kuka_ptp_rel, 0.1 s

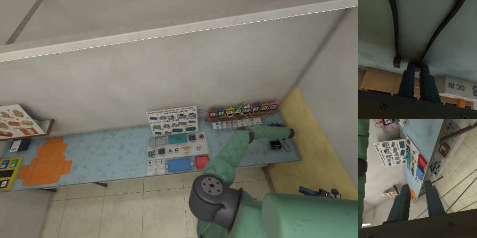R joints -26 9 20 136 83 -95 29, 382 -236 292, 19 88 -43, -21 -39 -90, 24. L joints 58 -5 -105 40 28 -72 -64, 921 -59 17, 53 47 -71, -66 75 0, 10. Torso joints 933. Base. Camera 3 235 1422, 42 30 -85, 42 -90 -11

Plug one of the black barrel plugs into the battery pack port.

L: PTP_REL {A1 0.18, A2 0.24, A3 0.07, A4 0.65, A5 0.01, A6 -0.39, A7 0.07}
L: GRIP(0.4)
